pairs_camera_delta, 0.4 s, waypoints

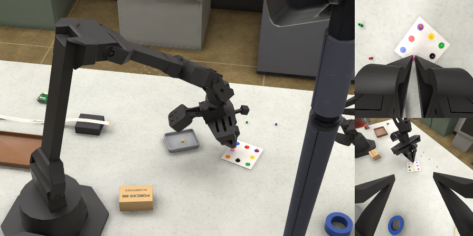R 302 5 1163, -66 12 74, 59 -54 61, 66. L 124 60 1363, 29 70 65, 10 65 -75, 4. Camera 967, -1 -75 -66

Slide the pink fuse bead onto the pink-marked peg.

R: position x=+0 y=+0 z=+0 rotation rx=+0.0 ry=+0.0 rz=+0.1 | L: position x=+0 y=+1 z=+1 rotation rx=-0.1 ry=-0.1 rz=+0.1 grip=-4
